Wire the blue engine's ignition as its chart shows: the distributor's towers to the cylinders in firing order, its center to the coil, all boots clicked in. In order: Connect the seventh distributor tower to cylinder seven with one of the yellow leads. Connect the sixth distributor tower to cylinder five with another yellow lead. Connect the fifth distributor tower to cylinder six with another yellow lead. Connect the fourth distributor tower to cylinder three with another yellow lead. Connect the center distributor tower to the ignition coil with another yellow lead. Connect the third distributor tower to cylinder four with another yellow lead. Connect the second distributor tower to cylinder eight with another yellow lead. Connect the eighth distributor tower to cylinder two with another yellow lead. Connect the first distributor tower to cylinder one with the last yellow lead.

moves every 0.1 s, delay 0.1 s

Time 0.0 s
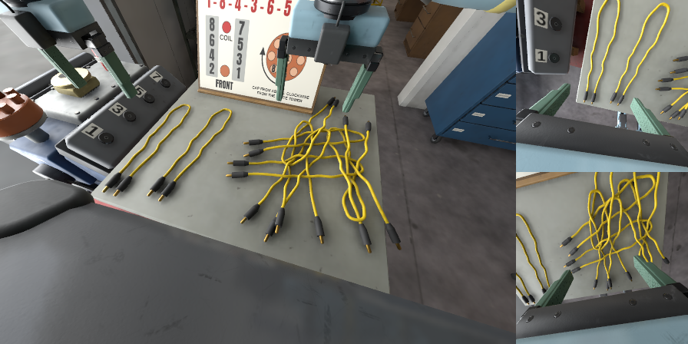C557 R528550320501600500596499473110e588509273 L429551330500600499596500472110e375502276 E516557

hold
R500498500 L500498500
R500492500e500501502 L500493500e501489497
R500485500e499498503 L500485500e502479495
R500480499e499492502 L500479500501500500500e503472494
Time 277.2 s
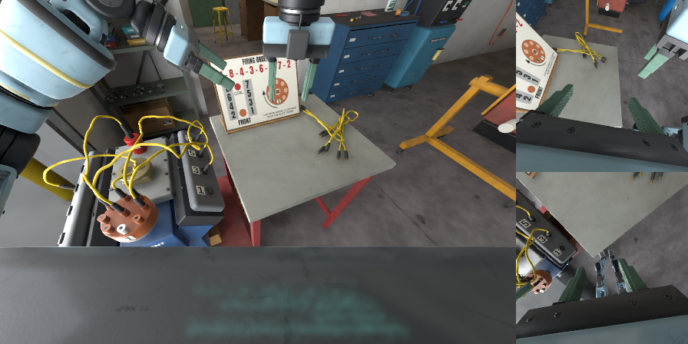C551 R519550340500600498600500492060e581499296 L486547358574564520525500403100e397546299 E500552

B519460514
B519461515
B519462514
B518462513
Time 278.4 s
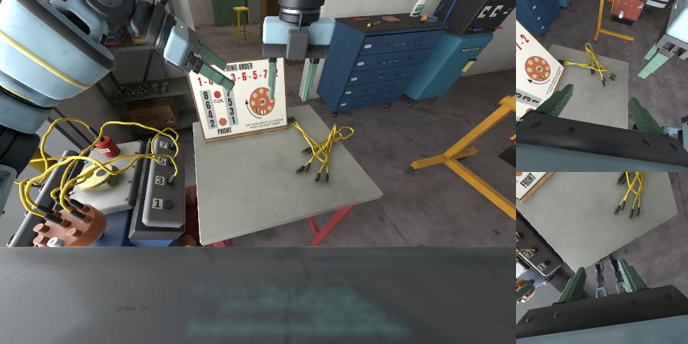C551 R519550340500600498600500492060e581499295 L486547358574564519526500403100e397546299 E500552

B513473510
B512475509
B511477508
B510479508
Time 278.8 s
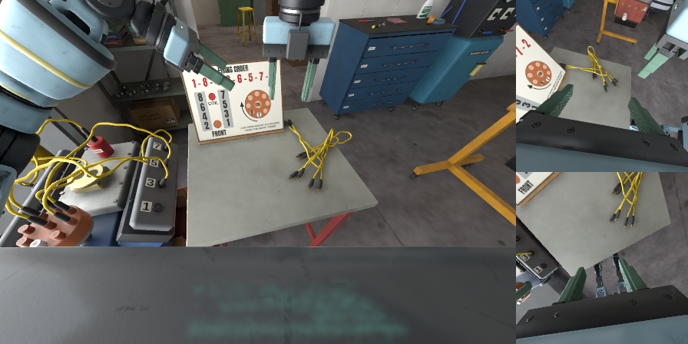C551 R519550340500600498600500492060e581499295 L486547358574565519526500403100e397546299 E500552

B509480508
B508482506
B508484505
B507487505
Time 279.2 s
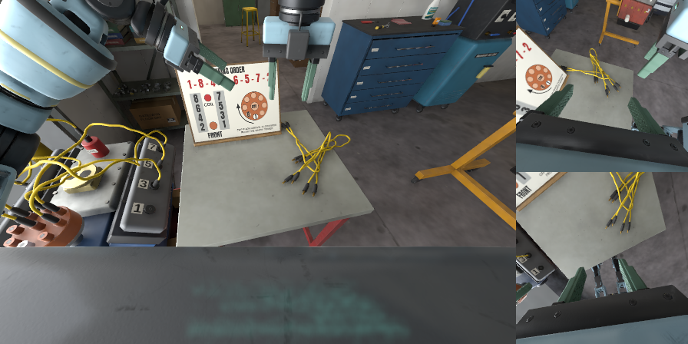C551 R519550340500600498600500492060e581499295 L486547358574564519526500403100e397546299 E500552

B505489505
B504491503
B503493502
B503495502
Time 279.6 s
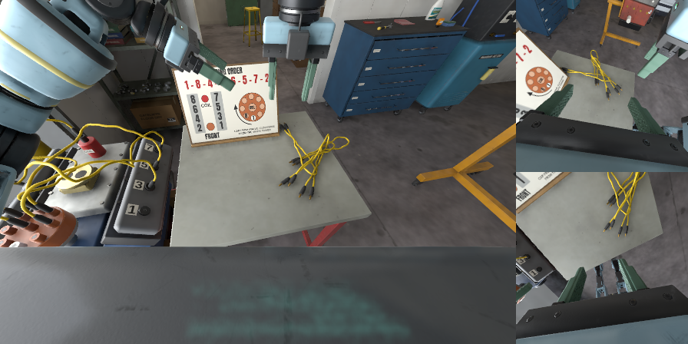C551 R519550340500600498600500492060e581499295 L486547358574565519526500403100e397546299 E500552

hold
hold
hold
hold
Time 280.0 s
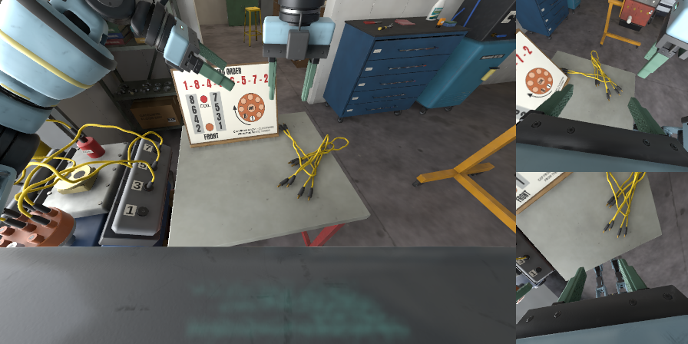C551 R519550340500600498600500492060e581499295 L486547358574565519526500403100e397546299 E500552

hold
hold
hold
hold
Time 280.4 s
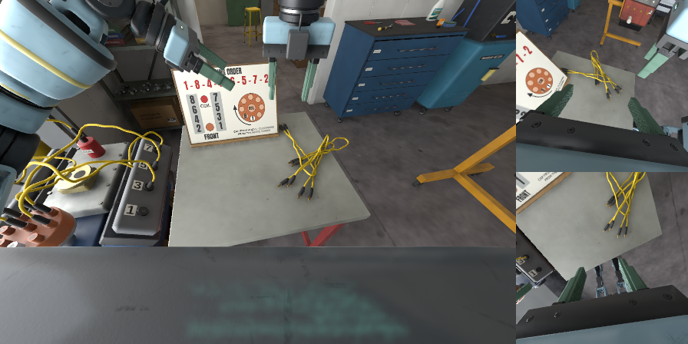C551 R519550340500600498600500492060e581499295 L486547358574565519526500403100e397546299 E500552

hold
R502508501498502500500
R504518502496505501500
R507534504492510501500
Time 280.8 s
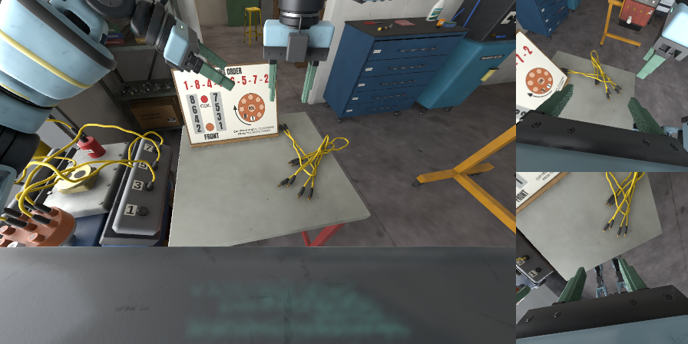C551 R520552341500600496600500490060e581500296 L486547358574564520526500403100e397546299 E500552

R509545505489513502500e505524512
R511553505488515503500e507528513
R511554505488516504500
R511556505487517504500
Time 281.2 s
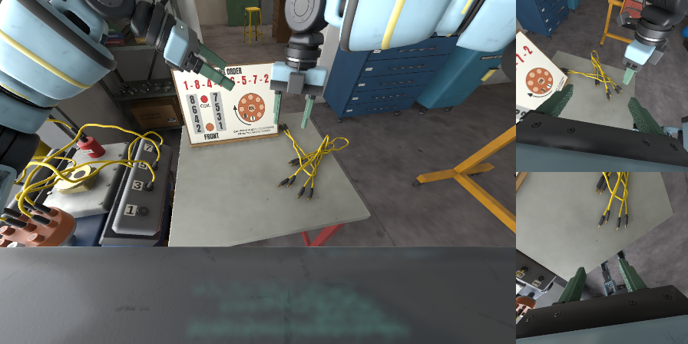C551 R524572343494598481596500471060e583509301 L486547358574564519526500403100e397546299 E500552

R511555506487517505500
R509555507488516506500e507539508
R509555507489516507500e507539506
R509554507489517508500e507542504
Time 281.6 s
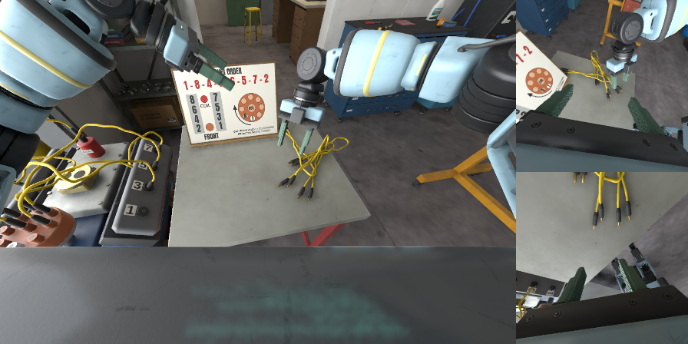C551 R528595346479592466585500448060e587527306 L486547358574565520526500403100e397546299 E500552

R510555507490517508500e506545503
R509552507491516508500e504544501
R508548507492514508500e502545499
R506537505494511506500e501539497
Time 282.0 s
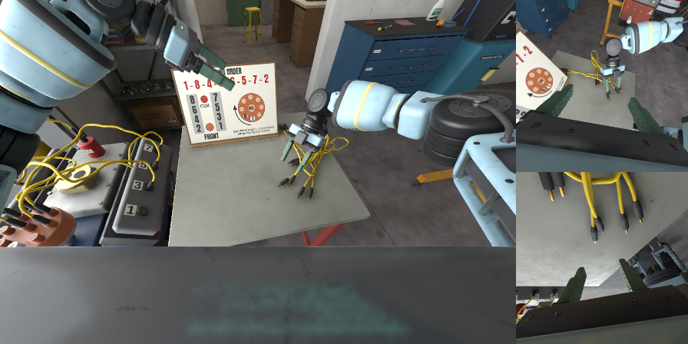C551 R532618349460582460570500429060e589545307 L486547358574565519526500403100e397546299 E500552

R504524503496508504500
R502510502
R500504501500501501500
hold
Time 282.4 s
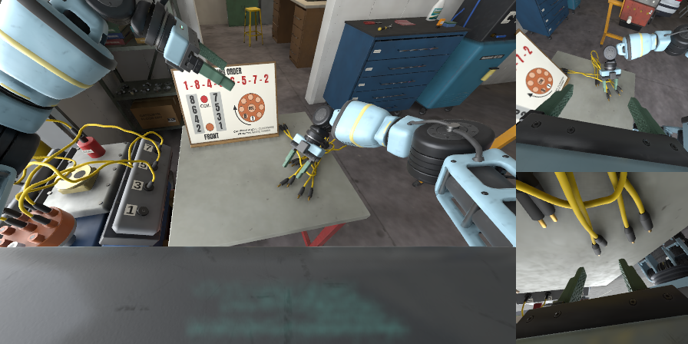C551 R533627350451578460563500422060e589557306 L486547358574565520526500403100e397546299 E500552

R500500500
R499502499500500500467
R493511498501501499500
R486522497502501498500
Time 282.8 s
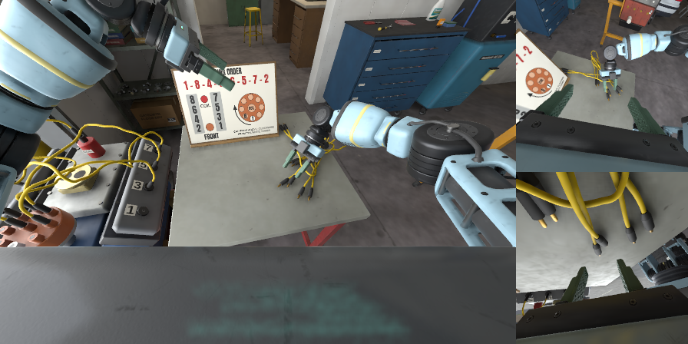C551 R533628350451578461563500422046e589558306 L486547358574564519526500403100e397546299 E500552

R486524497501501498500
R490519498501501498500
R496514500
R499511499
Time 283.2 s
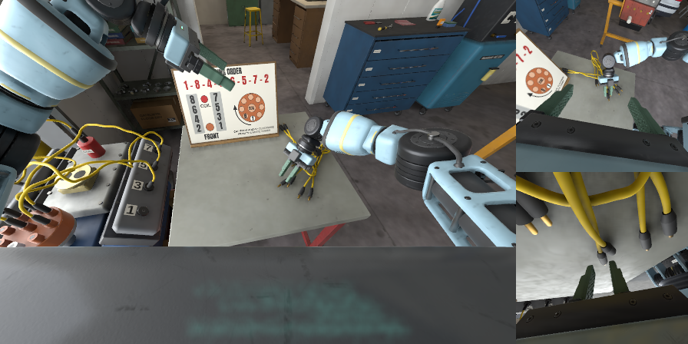C551 R528637349453580463562500421027e585562306 L486547358574564519526500403100e397546299 E500552

R499508499
R498506499
R498505499
R499505499
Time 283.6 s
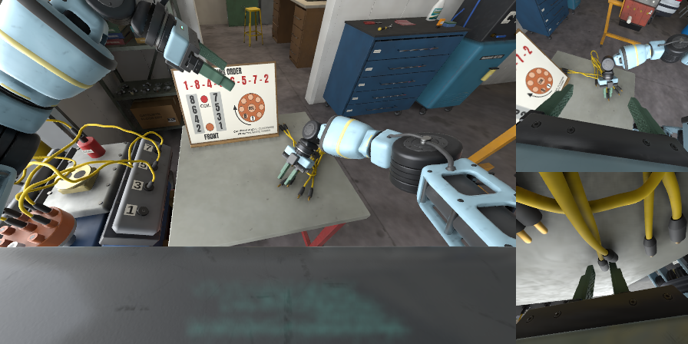C551 R527640349453580463562500421027e584565306 L486547358574564519526500403100e397546299 E500552

R499506498
R499507497
R499507497
hold
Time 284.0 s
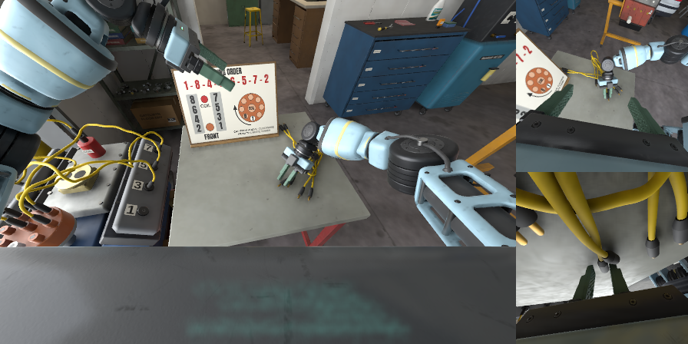C551 R526641349453580463562500421027e583566306 L486547358574565519526500403100e397546299 E500552

hold
hold
R502501499500500500489
R503500499500500500473
hold
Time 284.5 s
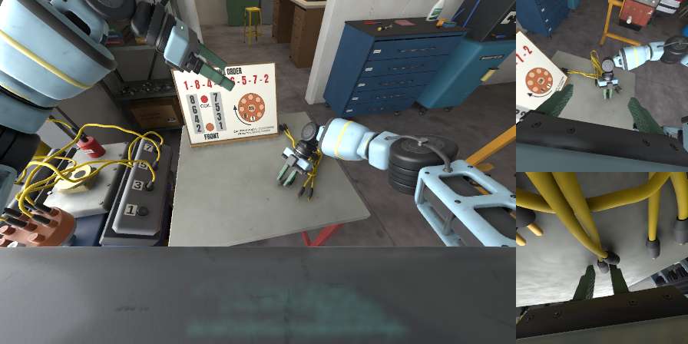C551 R526641348453580463561500421026e583566306 L486547358574564519526500403100e397546299 E500552

R502500500
hold
hold
hold
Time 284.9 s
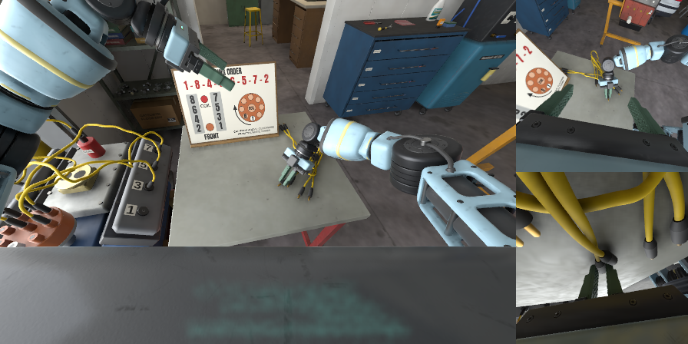C551 R527641348453580463561500421015e584565306 L486547358574564519525500403100e397546299 E500552

hold
hold
hold
hold
R500493501 L500500500500500500510
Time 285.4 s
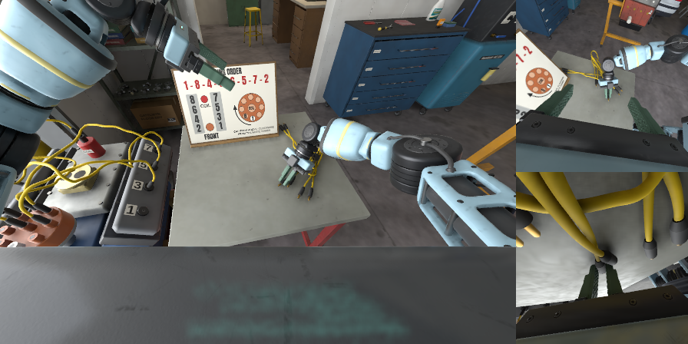C551 R527641348453580463561500421015e584565306 L486547358574564519526500403100e397546299 E500552

R500485501e506487502
R501474500501498499500e509478503 L500500500
R502466499502496498500e510473503
R505459501506491494500
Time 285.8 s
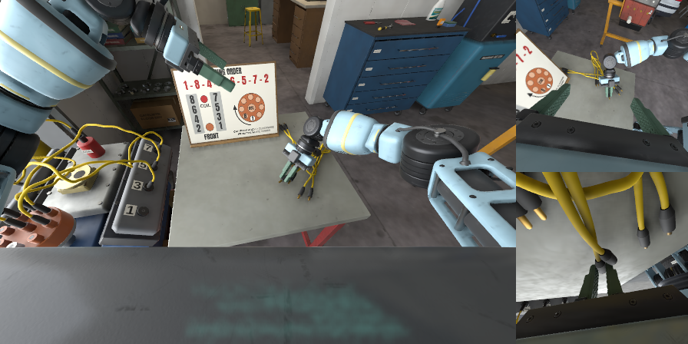C551 R527633348454581463563500422015e587560306 L486547358574564519526500403110e397546299 E500552

R508459501510485490500
R509459501513480488500
R511458502515477487500
R511457502517477488500e501454497
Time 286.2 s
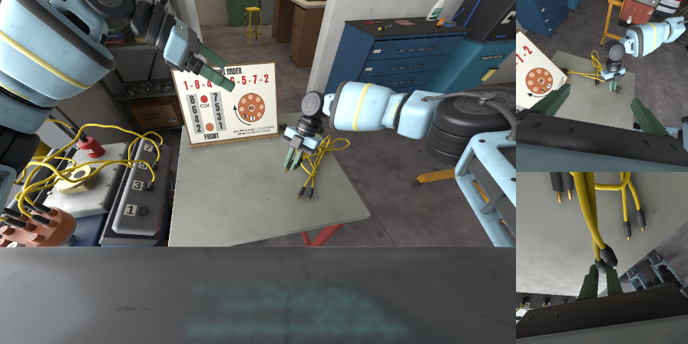C551 R531616348475592469580501439015e589544307 L486547358574564519526500403110e397546299 E500552

R510457503518477490500e504454493
R510457504519477491500e508458489
R509457504520477493500e511462487
R508456505521477495500e515465484
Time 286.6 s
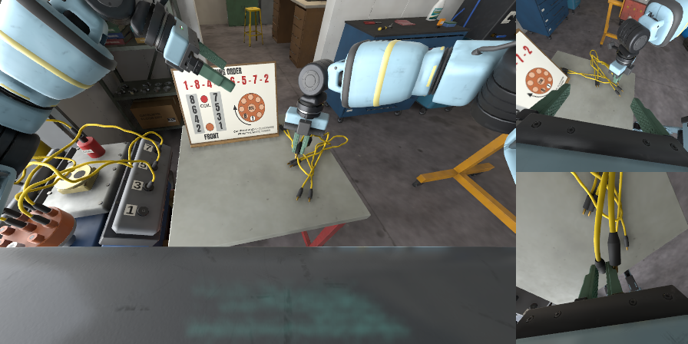C551 R535597349496600491595501470015e591526304 L486547358574564519525500403110e397546299 E500552

R508456505521477496500e519469481
R507455505521478498500e523472478
R505455505521478500500
R504455504521477502500 L500503500
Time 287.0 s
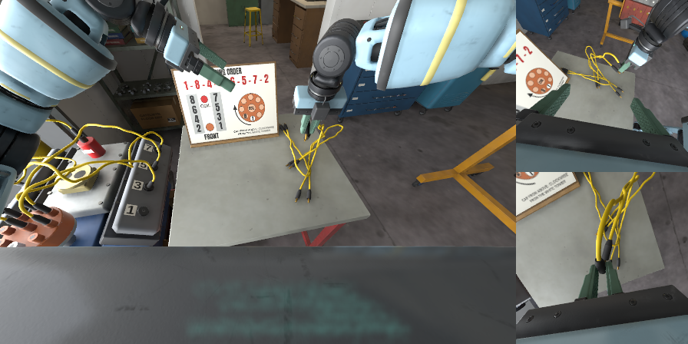C551 R539578351499598522600500504015e599512296 L486547358574564519525500403110e397546299 E500552

R504454504521477504500 L499504500
R504454504520477506500e535497473 L497509500
R503453503520477508500e535503473 L496513500
R502453502519477509500e535510474 L495517500
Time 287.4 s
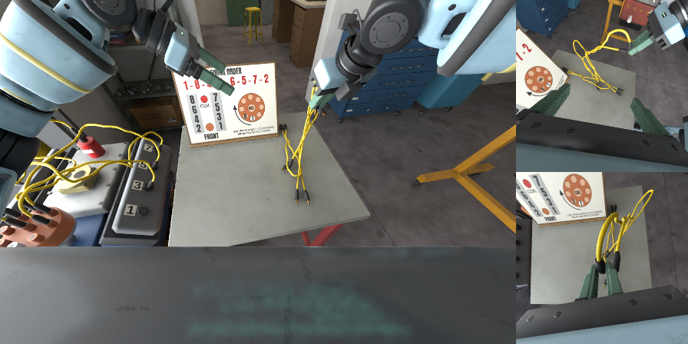C551 R540559353480586547592501538015e613508285 L486550358574564519526500403110e396548299 E500552

R502454501518478510500e531514477 L494522501
R502454501516480511500e524513481 L493525501
R501454500513483510500e517509485 L492528500
R500453500508489507500 L492526500
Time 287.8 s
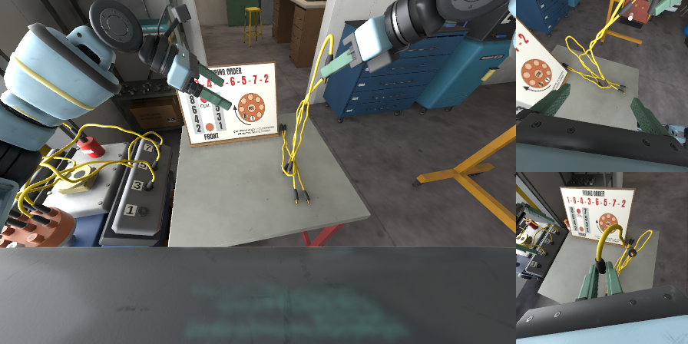C551 R541539353452568556576500565015e626512275 L483560358574565519526500403110e393552296 E500552

R500453500504495504500 L491527501
R500457501 L491530501
R499456501 L492528501
R499455500e488482502 L493525500
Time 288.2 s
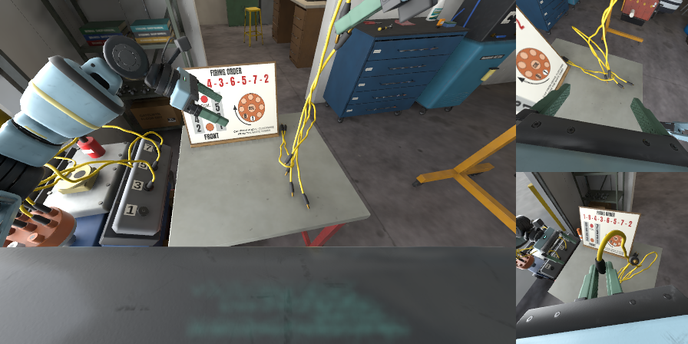C551 R541519353445562555571500570015e627511274 L479572359574564519525500403110e390559293 E500552

R500456500e486481502 L493523500
R501457500e486481501 L494519500
R500462501e486484502 L496517500
R500468500e488487502 L497508501
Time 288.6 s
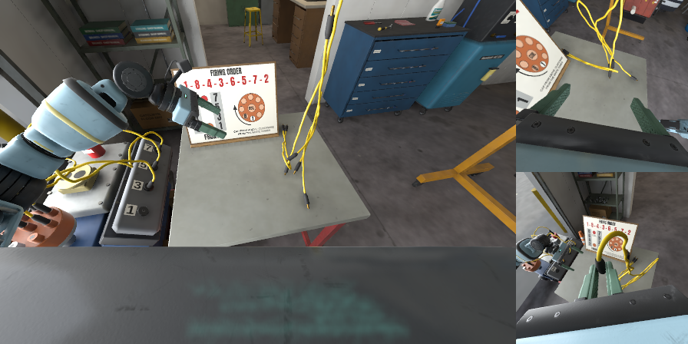C551 R541501353445563555571500570015e621503275 L477581359574564519525500403110e388564290 E500552

R500481500e493492500 L498506500
R500492500 L499504500
R500495500
hold
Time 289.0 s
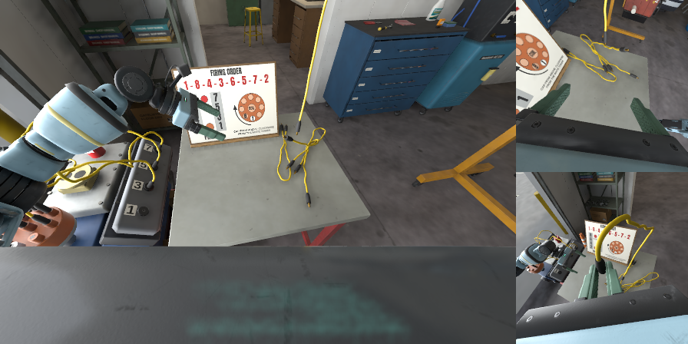C551 R541493353445562556571500570015e617499275 L476583359574564520525500403110e388565290 E500552

hold
hold
hold
hold
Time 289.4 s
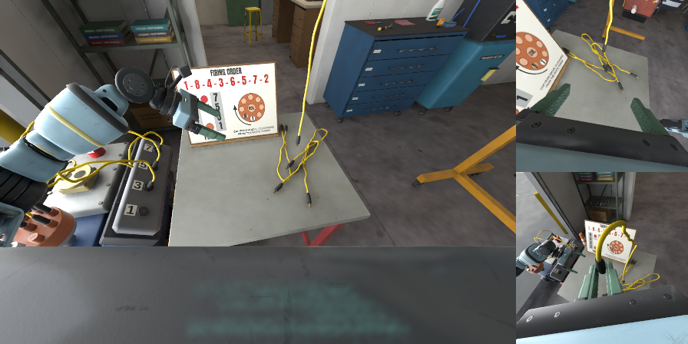C551 R541493353445562556571500570015e617499275 L476583359574564519525500403110e388565290 E500552

hold
hold
hold
hold
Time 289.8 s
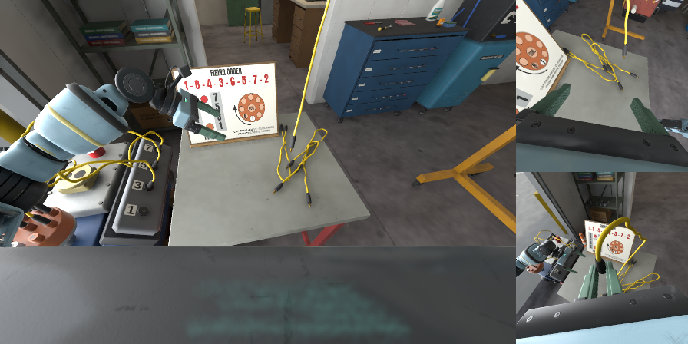C551 R541493353445562556571500570015e617499275 L476583359574564519525500403110e388565290 E500552

hold
hold
hold
R500500500
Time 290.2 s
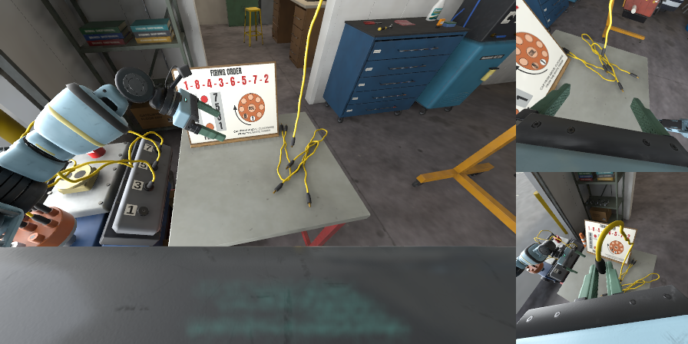C551 R541493353445562556571500570015e617499275 L476583359574564519525500403110e388565290 E500552

hold
hold
hold
hold
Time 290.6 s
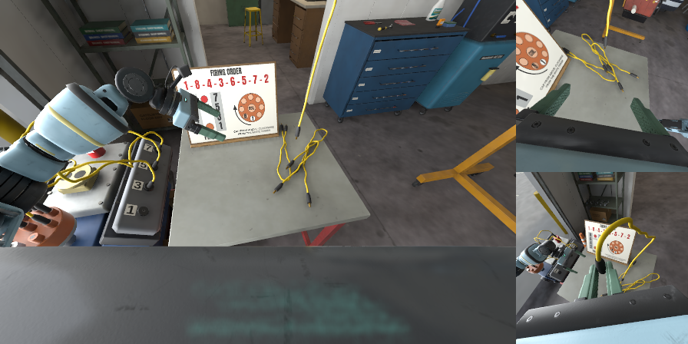C551 R541493353445562556571500570015e617499275 L476583359574564519525500403110e388565290 E500552

hold
hold
hold
hold
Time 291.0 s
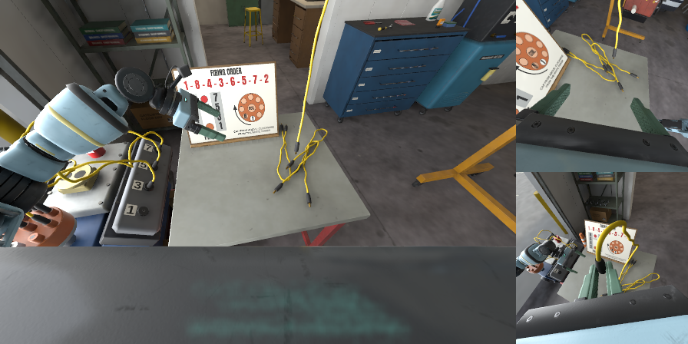C551 R541493353445562556571500570015e617499275 L476583359574564519525500403110e388565290 E500552

hold
hold
hold
hold
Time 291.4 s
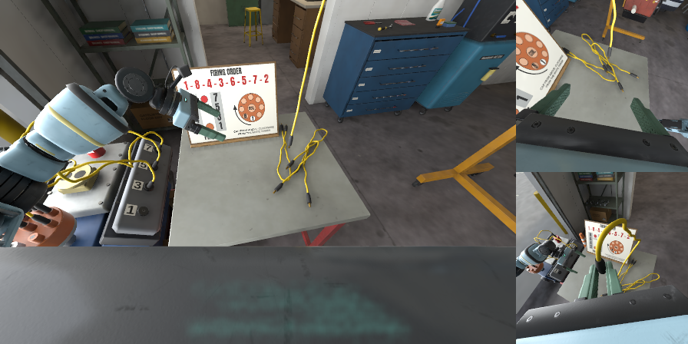C551 R541493353445562556571500570015e617499275 L476583359574564519525500403110e388565290 E500552

hold
hold
hold
hold
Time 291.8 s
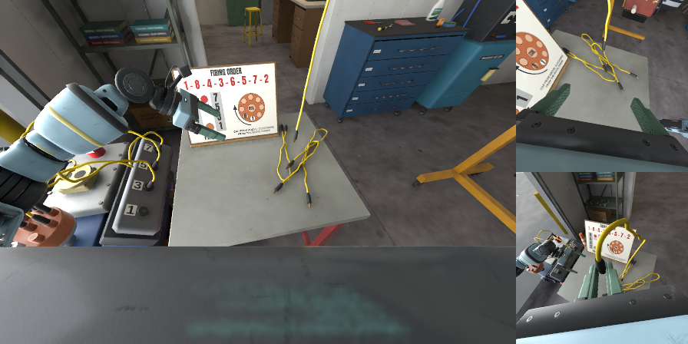C551 R541493353445562556571500570015e617499275 L476583359574564519525500403110e388565290 E500552

hold
hold
hold
hold
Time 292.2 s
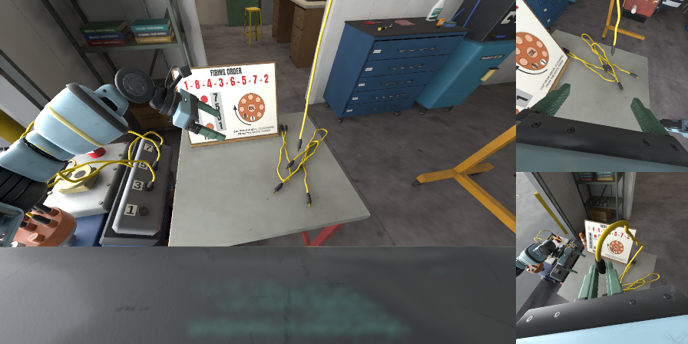C551 R541493353445562556571500570015e617499275 L476583359574564519525500403110e388565290 E500552

hold
hold
hold
hold
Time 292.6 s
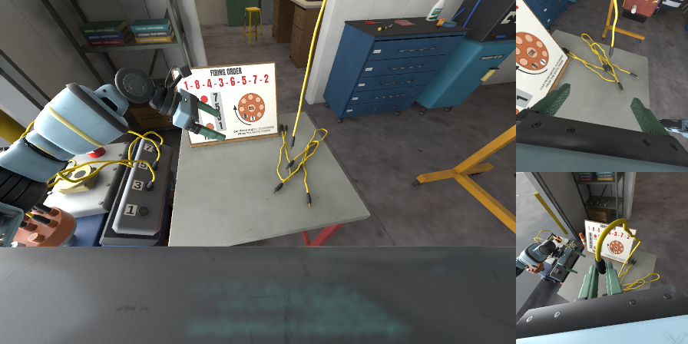C551 R541493353445562556571500570015e617499275 L476583359574564519525500403110e388565290 E500552

hold
hold
hold
hold
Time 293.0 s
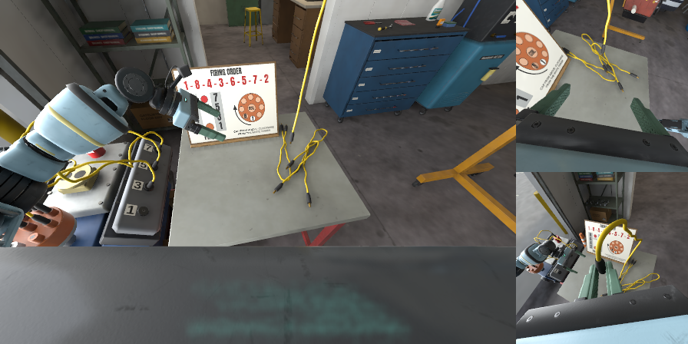C551 R541493353445562556571500570015e617499275 L476583359574564519525500403110e388565290 E500552

hold
hold
hold
hold
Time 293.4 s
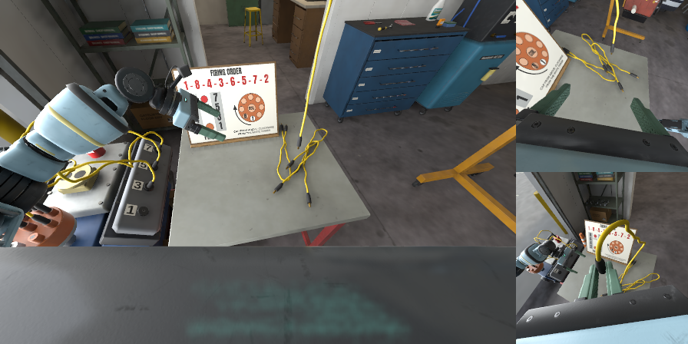C551 R541493353445562556571500570015e617499275 L476583359574564519525500403110e388565290 E500552

hold
hold
hold
hold
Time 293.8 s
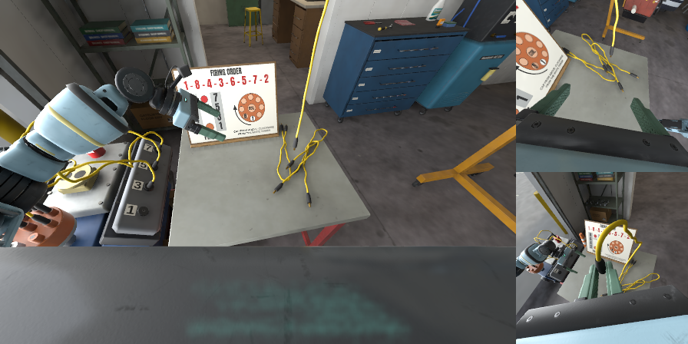C551 R541493353445562556571500570015e617499275 L476583359574564519525500403110e388565290 E500552

hold
hold
hold
hold
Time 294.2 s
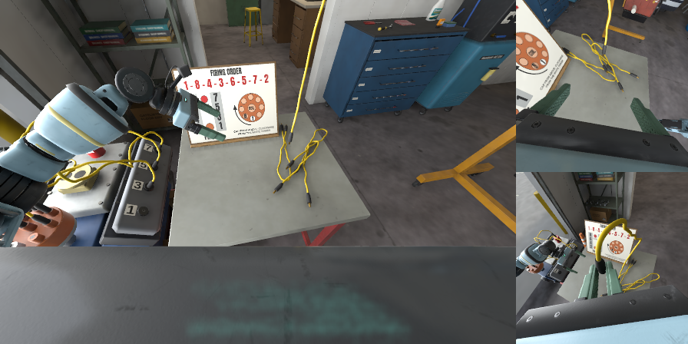C551 R541493353445562556571500570015e617499275 L476583359574564519525500403110e388565290 E500552

hold
hold
hold
hold
